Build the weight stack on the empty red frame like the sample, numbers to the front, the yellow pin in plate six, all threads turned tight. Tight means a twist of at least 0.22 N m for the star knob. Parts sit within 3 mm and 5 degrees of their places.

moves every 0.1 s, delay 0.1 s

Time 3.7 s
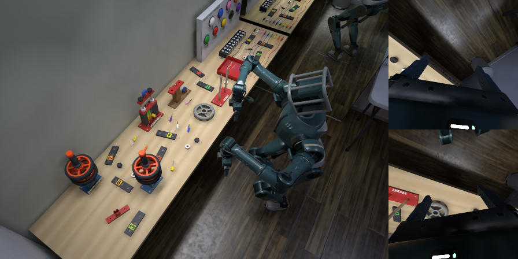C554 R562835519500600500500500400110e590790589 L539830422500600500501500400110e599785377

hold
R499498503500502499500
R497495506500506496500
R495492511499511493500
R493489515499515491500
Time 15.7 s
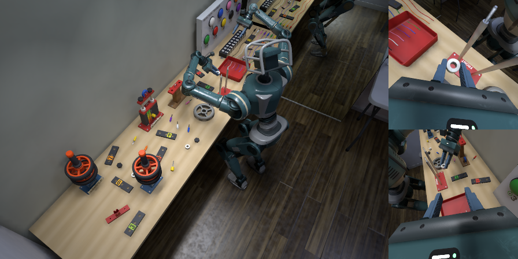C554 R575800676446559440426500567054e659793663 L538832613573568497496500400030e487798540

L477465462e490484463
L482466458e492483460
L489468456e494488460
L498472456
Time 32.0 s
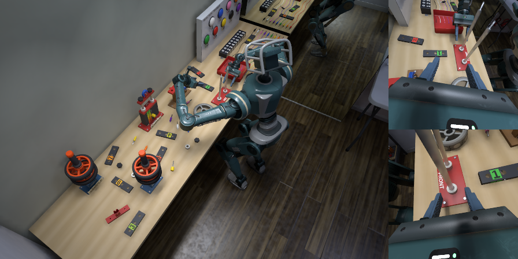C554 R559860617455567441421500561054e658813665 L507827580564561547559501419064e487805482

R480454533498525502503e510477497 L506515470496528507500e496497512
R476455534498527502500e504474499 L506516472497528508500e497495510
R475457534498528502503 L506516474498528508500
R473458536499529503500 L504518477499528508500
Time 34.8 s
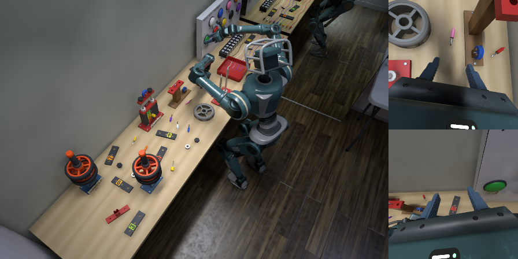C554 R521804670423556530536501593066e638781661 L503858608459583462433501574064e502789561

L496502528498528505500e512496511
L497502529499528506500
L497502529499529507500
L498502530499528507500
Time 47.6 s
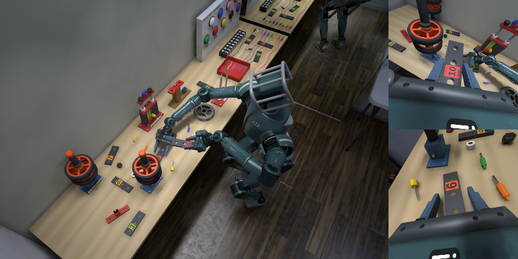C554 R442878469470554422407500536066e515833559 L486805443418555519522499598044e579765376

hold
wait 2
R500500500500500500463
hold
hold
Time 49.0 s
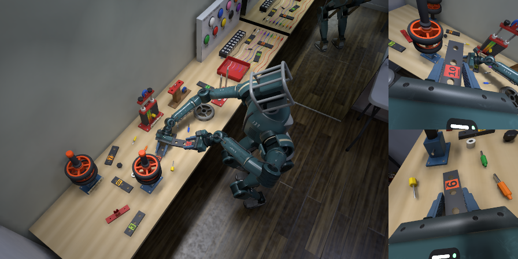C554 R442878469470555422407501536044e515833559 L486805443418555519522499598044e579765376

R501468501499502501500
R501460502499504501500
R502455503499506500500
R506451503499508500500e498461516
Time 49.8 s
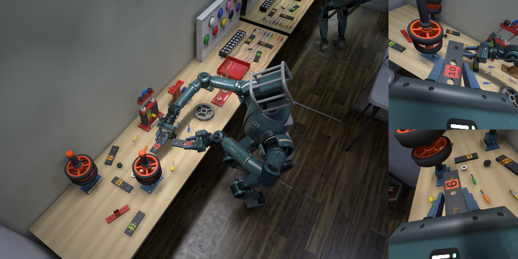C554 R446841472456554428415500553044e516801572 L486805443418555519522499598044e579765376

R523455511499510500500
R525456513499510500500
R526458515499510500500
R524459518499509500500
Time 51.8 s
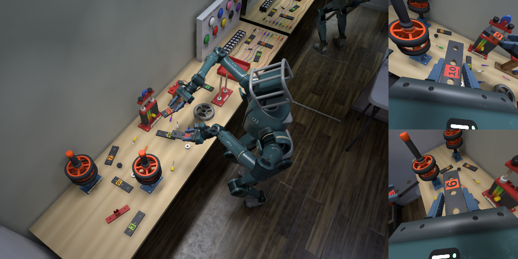C554 R467802510432554450442501581044e541780603 L483805463421555527531499595044e570765387

B487472446
B486470441
B484467436
B483466433
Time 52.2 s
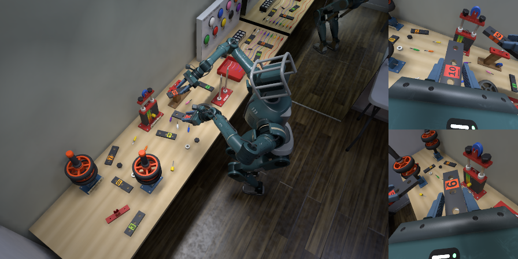C554 R477802550424554463457501590044e567780628 L484805501427555541548499588044e556765411

B483465432
B483464431
B483465432
B483467434
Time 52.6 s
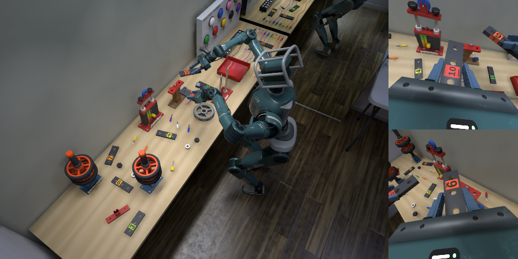C554 R495802588419554478474501597044e593780646 L493805539436555554563499577044e548765433

B484469438
B486470442
B488473448
R500498500 B489477455
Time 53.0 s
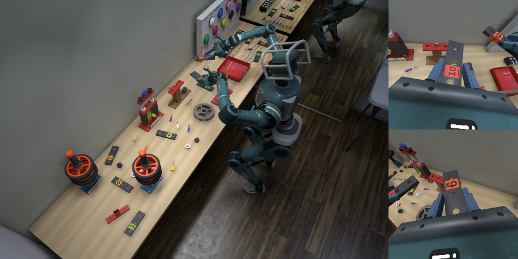C554 R520802623416554494493501600044e628780661 L509805575447555565577499564044e542765462

B491481462
B493485471
B496489479
B498494489
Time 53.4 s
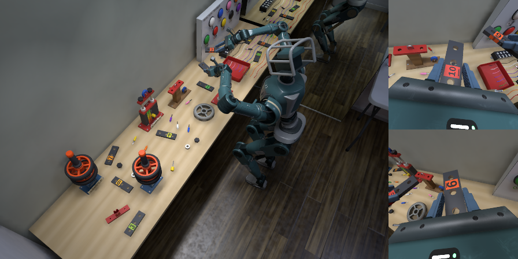C554 R538802642416554503504501600044e654780668 L521805595455555570584499555044e542765482

hold
hold
hold
hold
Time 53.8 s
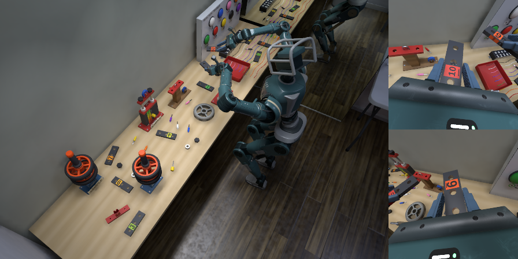C554 R538802642416554504505501600044e654780668 L522805595455555571584499555044e542765482

hold
hold
L504499492
L508500484
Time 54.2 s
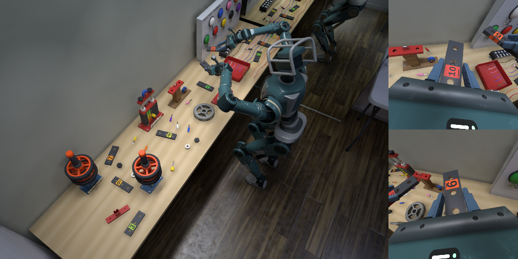C554 R538802642416554504505501600044e654780668 L522805595455555571584499554044e542765482

L511501476501498500500
L512502472500496500500
L509502474500489501500
L506501478501481501500
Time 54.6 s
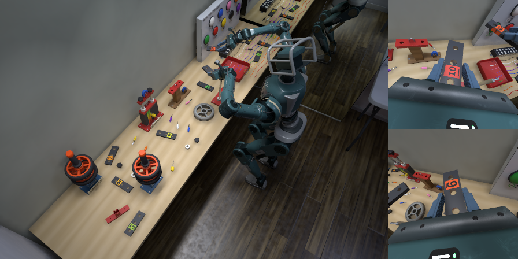C554 R538802642416554504505501600044e654780668 L527806583449555566579499562044e544767473

L505500480501477501500e509480513
L505500479500476500500e511477519
L505500480500476500500e511478522
L506500480501475501500e512478525
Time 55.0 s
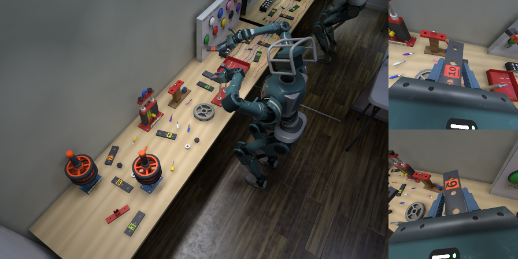C554 R538802642416554504505501600044e654780668 L529807575429555544552499585044e548758480

L506500480501475501500e512479527
L506500479500475501500e513481528
L506500480500476501500e513483528
L507501481501476501500e513486528
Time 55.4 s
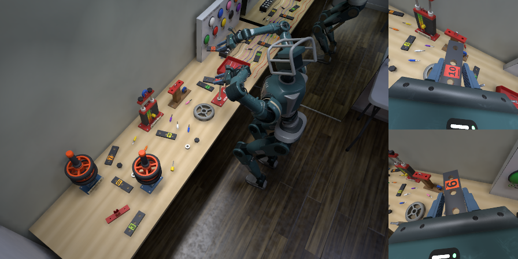C554 R538802642416554504505501600044e654780668 L531808567418554519522499597044e552752489

L508500481501475501500e512488527
L508500481500475500500e511491525
L509500481500476500500e510493523
L509501482500476501500e509494522
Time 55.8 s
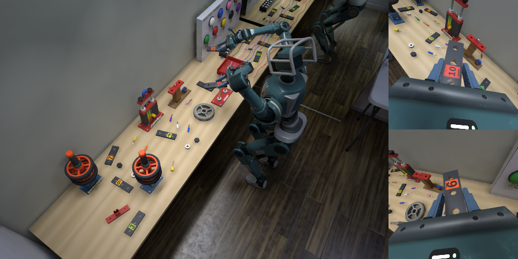C554 R538802642416554504505501600044e654780668 L535809558418555485480498598044e558746502

L510501482500476501500e508496521
L510501483500476501500e506498519
L510500483500476500500e505499516
L511500483500476500500e504499514
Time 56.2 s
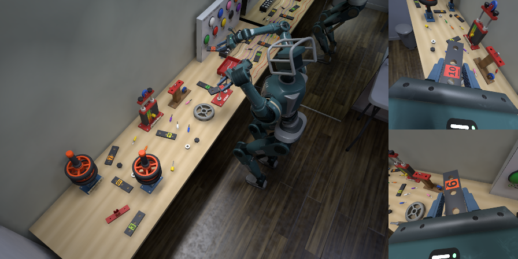C554 R538802642416554504505501600044e654780668 L539810550429555455445498584044e560745511

L512501484500477501500e503500512
L513501485499477501500e503501511
L513500485499476500500e502501509
L513500486500476500500e501501507
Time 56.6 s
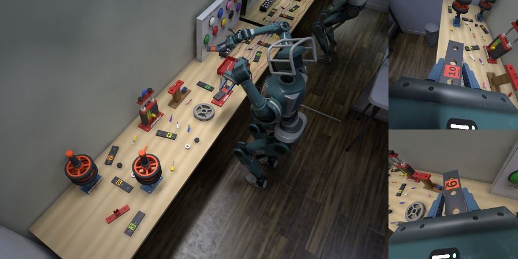C554 R539802642416554504505501600044e654780668 L544811544447554435422498562044e561745514

L513501487500477501500e500501505
L514501487500476500500e500501504
L515501488500476500500e500501502
L515501489500477501500e500501500
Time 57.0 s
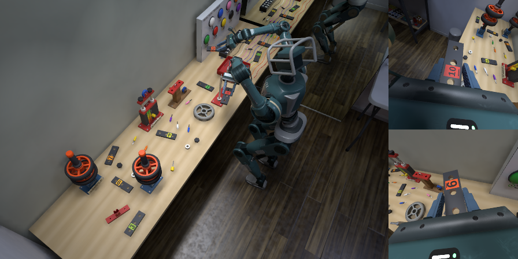C554 R538802642416554504505501600044e654780668 L551812538479555419403498524044e561745516

L516501490499477500500e500500499
L516500492499476500500e500499498
L517500493500476500500e500499497
L518501495500476500500e494503492
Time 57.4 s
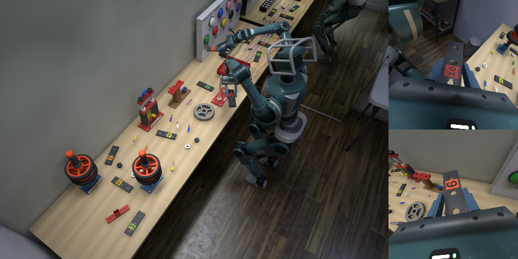C554 R538802642416554504505501600044e654780668 L558812534509555417401498488044e560745515

L518501498500477500500e485509488
L518501501500477500500e481512486
L518500504500476500500e481513486
L517499508499476500500e477518484
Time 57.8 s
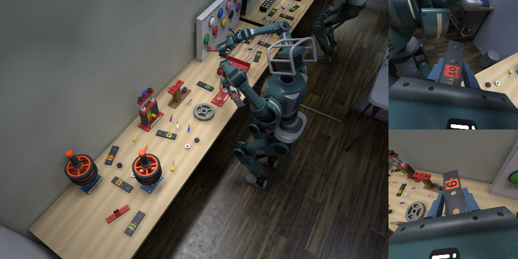C554 R539802642416554504505501600044e654780668 L566813534539555426412499453044e553749508

L514499512499477500500e457542476
L511499515500477500500e445567471
L507498515501476500500e454571474
L506497516500475499500e470559479
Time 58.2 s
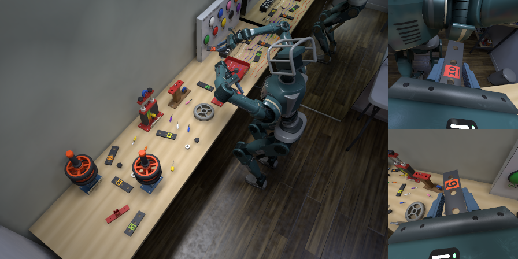C554 R538802642416554504505501600044e654780668 L571813541563555445434499424044e534773497

L506497517499475499500e484540484
L505497519500475500500e491529486
L502496519500476500500e496518486
L501496519500476499500e499511485
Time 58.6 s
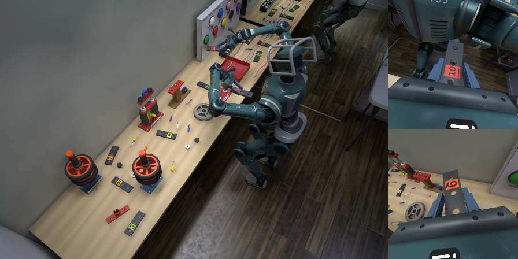C554 R538802642416554504505501600044e654780668 L573812549579555472467498406044e530787490

L500496520500476499500e501507484
L499496520500476500500e502505483
L498495519500476500500e502507483
L497495519500476500500e501512484
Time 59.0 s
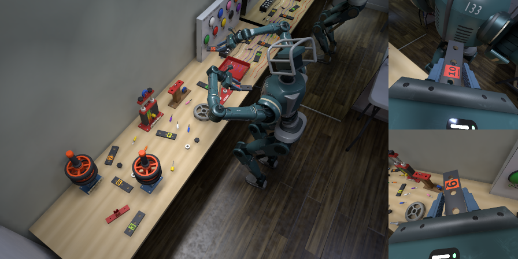C554 R538802642416554504505501600044e654780668 L572811557584554499499499400044e530789484

L495496519500476499500e501515484
L493495520501476499500e501516486
L493495520501476500500e503508486
L492494519500476500500e505501485
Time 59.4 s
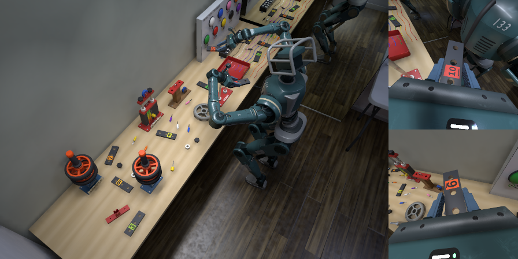C554 R538802642416554504505501600044e654780668 L569809566579554530536499407044e531795477

L491494519500477499500e506496486
L490494519501477499500
L489494518501477500500
L489494516500479500500
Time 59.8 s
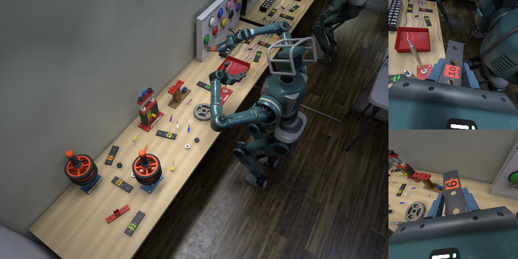C554 R538802642416554504505501600044e654780668 L564807575561554559570499429044e534794470

L490495514500482500500
L491495513501486500500
L492495511501492500500
L493495509500496500500
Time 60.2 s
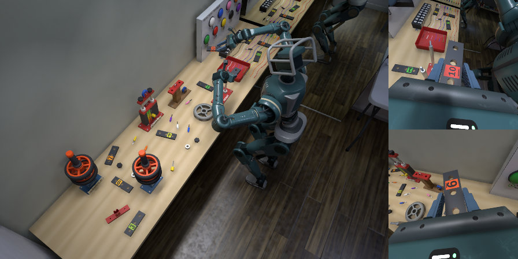C554 R539802642416554504505501600044e654780668 L560805581547554570583499445044e535792469

L496496506
hold
L500499499501500499500
hold
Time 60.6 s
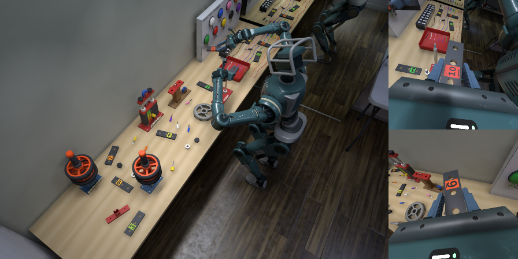C554 R539802642416554504505501600044e654780668 L559805583546554571584498446044e534791470

hold
hold
hold
L501498499
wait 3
L498499504
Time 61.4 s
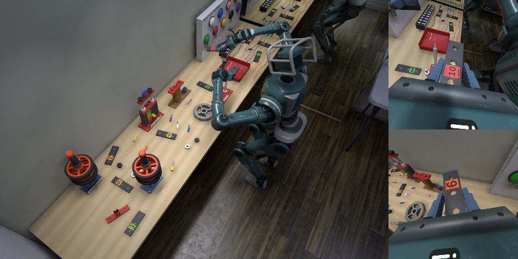C554 R538802642416554504505501600044e654780668 L559805582546553571584498446044e534791470

L493499511
L488500519
L484501524501499501500
L484503524
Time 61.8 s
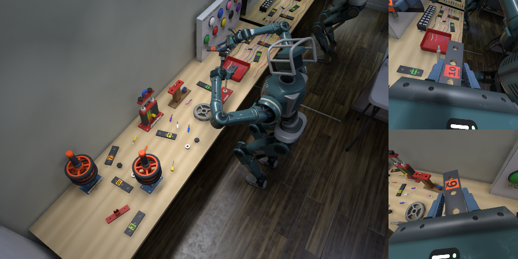C554 R538802642416554504505501600044e654780668 L555805589546554571584498446044e532790477

L486506522
L490510516502500500500
L496515506
L499516500
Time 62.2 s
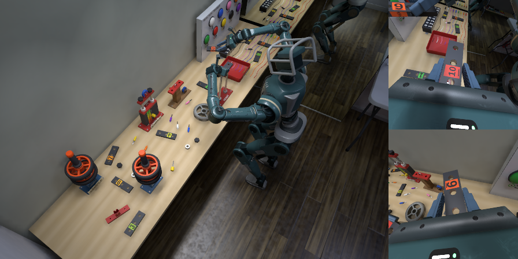C554 R538802642416554504505501600044e654780668 L549809597545553571585500447044e530792483

L501514499
L501514499
L500515499
L500520499
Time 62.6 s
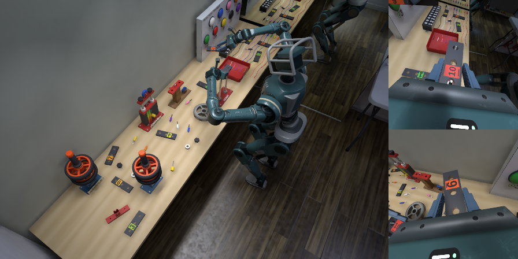C554 R538802642416554504505501600044e654780668 L549817597545553572585500447044e529796483

L500529500
L500537500
L500540499
L500540499
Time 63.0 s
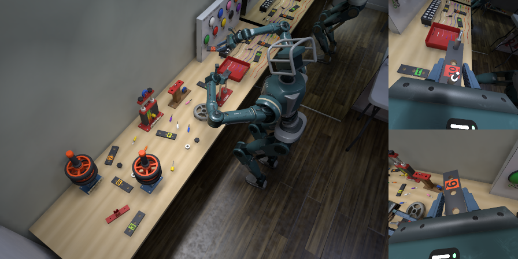C554 R539802642416554504505501600044e654780668 L549831597545553572585500447044e528803482

L500540500
L500540500
L500541500
L500539500
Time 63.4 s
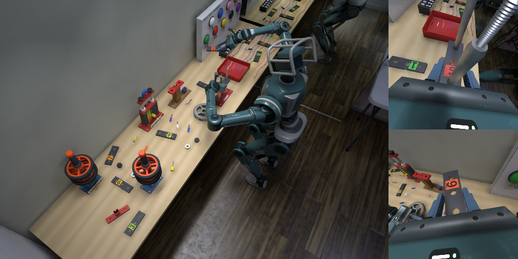C554 R539802642416554504505501600044e654780668 L549850597545553572585500447044e528812483

L500538500
L500529500
L500520500
L500513499
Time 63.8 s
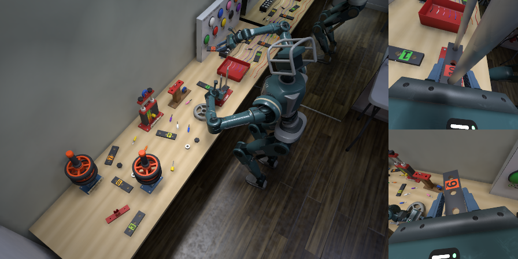C554 R539802642416554504505501600044e654780668 L549865597545553572585500447044e528820484

L500509499
L500506500
hold
hold
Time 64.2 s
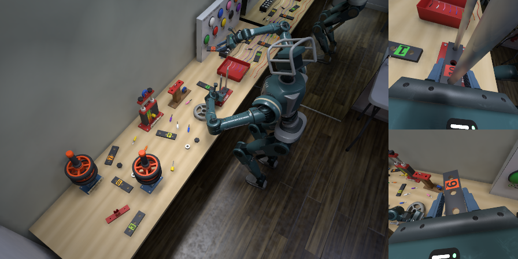C554 R539802642416554504505501600044e654780668 L549869597545553572585500447044e528822484

hold
L500500499499500500518
L500500499499500500522
hold
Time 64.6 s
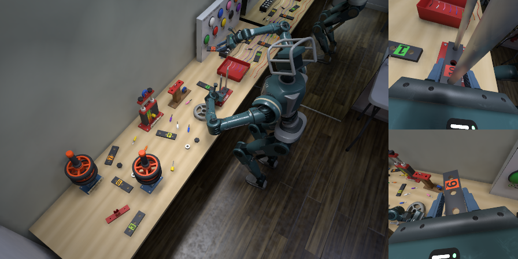C554 R539802642416554504505501600044e654780668 L549869597545553572585500447052e528821485

hold
hold
R501499499 L500499499
R504498493500497501500 L497493494
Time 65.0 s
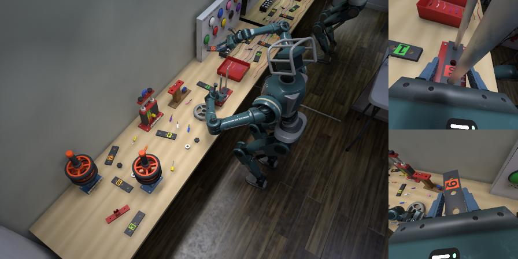C554 R539802642416554504505501600044e654780668 L549869596545553571585500447066e528821485

R508498486500493500500 L493487488
R512497479500489500500 L489483483499499501500
R514496474500485501500 L487480480498499502500
R517496469500481501500 L484474474494498504500
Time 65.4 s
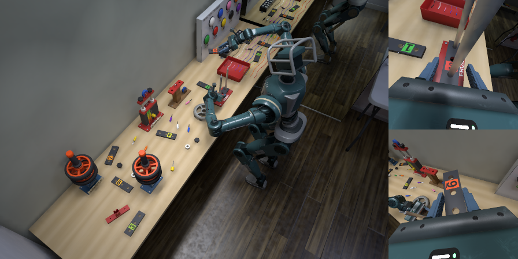C554 R543801634416554490489501599044e658782670 L545862589544555571585500448066e530817477

R519497465500479500500 L481470468490497506500
R520497463500477500500 L480465464486495508500
R521498464500476500500 L479462463484494510500e510466479
R521499465500476500500 L480459463482494510500e509469485
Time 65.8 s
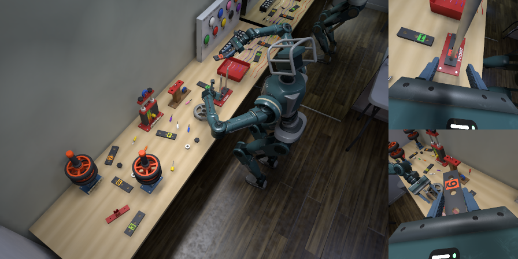C554 R552801618425554462456501590044e660787671 L536847574531572562589501454066e534804467

R522500464500476500500 L480456463480494510500e507473492
R522502464500477500500 L480455464479494510500e504474501
R521504467500478500500 L480454466478494510500e502472507
R518505471500481500500 L479452468478494510500e501470513
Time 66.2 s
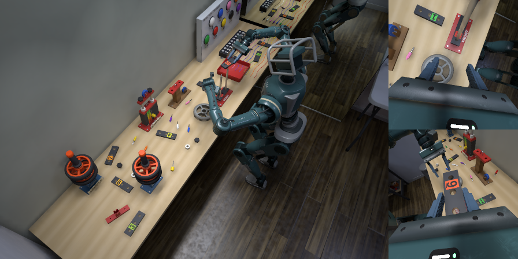C554 R562802603443555439427501569044e657791672 L528827558515591538593501462066e536792466

R515506477500486500500 L478452470478494509500e501468519
R512506483500490500500 L474451473477494508500e501466525
R508504488500493501500 L470452476478495508500e505459528
R504502494 L468460483481496506500e510457528
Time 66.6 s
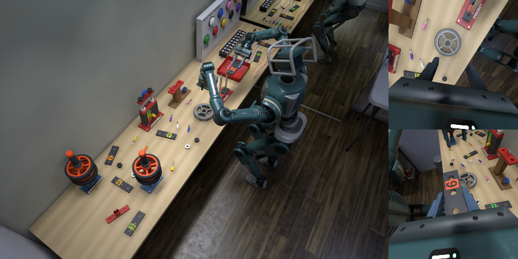C554 R567804595454555430417501556044e654794672 L516806546501600507596501471066e537777475

R502500498499499500500 L468469488485497504500e513461527
L473481493490498503500e511472522
L481490498495499502500e507484515
L490496500e503492508
